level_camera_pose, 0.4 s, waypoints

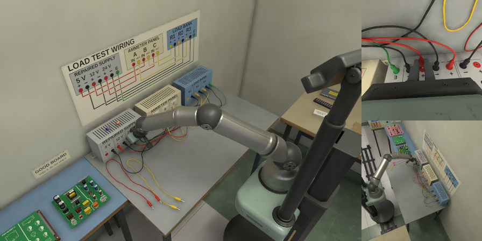R -260 1009 944, -37 87 34, -68 0 -73, 11. Base. Camera 1868, -1 67 74, 100 1 0
R435752486463587534432500427011 B500500500

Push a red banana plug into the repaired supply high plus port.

R434752487463587534432500426000
